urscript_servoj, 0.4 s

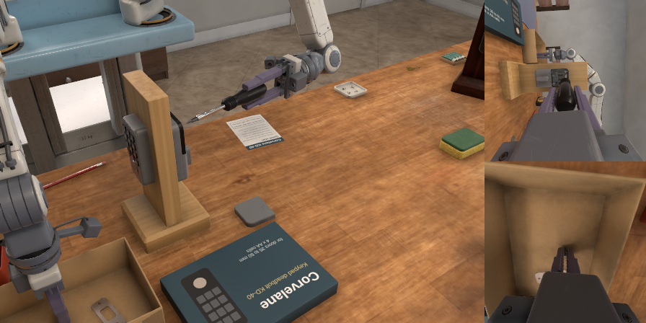R joints 4 73 59 0 49 86, 845 -225 21, 0 0 -100, -100 0 0, 5. L joints 38 63 95 67 99 -68, 692 225 223, 23 -97 0, 4 1 100, 33. Torso joints 726. Camera 1365 -194 649, -69 41 -60, 52 86 -1
servoj([0.0704, 1.2688, 1.0241, -0.0001, 0.8492, 1.5029]) # right
rq_move(239) # right
servoj([0.6611, 1.1082, 1.6599, 1.1730, 1.7229, -1.1821]) # left
rq_move(150) # left
set_torso([0.726])

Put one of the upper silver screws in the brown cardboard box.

servoj([0.0703, 1.2714, 1.0225, -0.0001, 0.8473, 1.5030]) # right
rq_move(178) # right
servoj([0.6610, 1.1085, 1.6596, 1.1732, 1.7241, -1.1816]) # left
rq_move(182) # left
